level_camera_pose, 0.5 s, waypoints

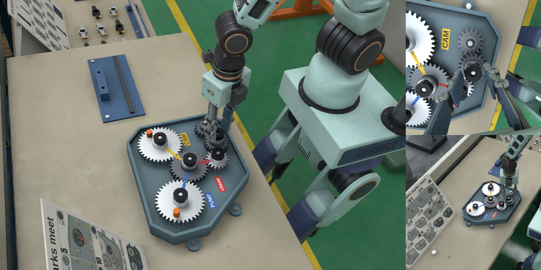R 90 726 652, 0 100 1, 71 0 70, 40. Base. Camera 828, 5 75 65, 100 -7 0
R522682413500600501571500570040 B500500500

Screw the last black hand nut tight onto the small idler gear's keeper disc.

R522682413500600501571500570018
